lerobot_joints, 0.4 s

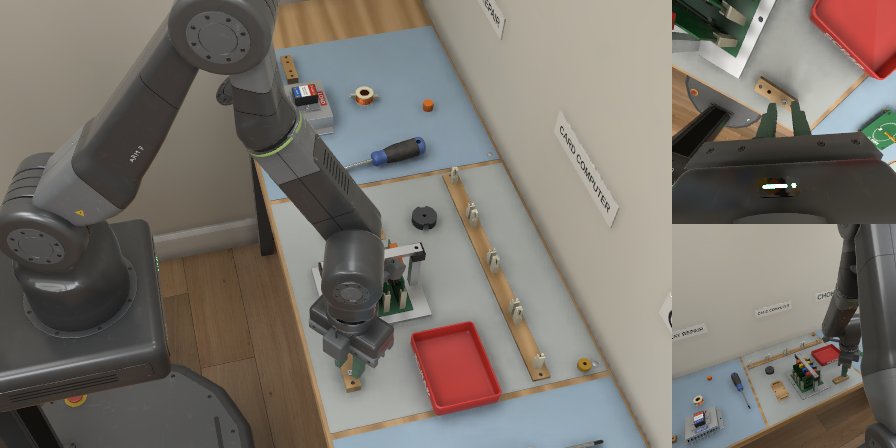R joints 18 45 105 -1 30 -58, 424 -190 46, 0 0 -100, 64 -77 0, 20. Torso joints 486. Base. Camera 255 -790 1121, 15 62 -77, 97 -24 0
{"j1.pos": 18.3, "j2.pos": 44.8, "j3.pos": 105.3, "j4.pos": -0.7, "j5.pos": 29.9, "j6.pos": -57.5, "grip.pos": 18, "t1.pos": 485.9, "forward.pos": 0.0, "left.pos": 0.0, "turn_left.pos": 0.0}

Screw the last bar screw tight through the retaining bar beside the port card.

{"j1.pos": 18.3, "j2.pos": 46.7, "j3.pos": 105.1, "j4.pos": -0.7, "j5.pos": 28.2, "j6.pos": -57.4, "grip.pos": 18, "t1.pos": 485.9, "forward.pos": 0.1, "left.pos": 0.2, "turn_left.pos": 0.0}
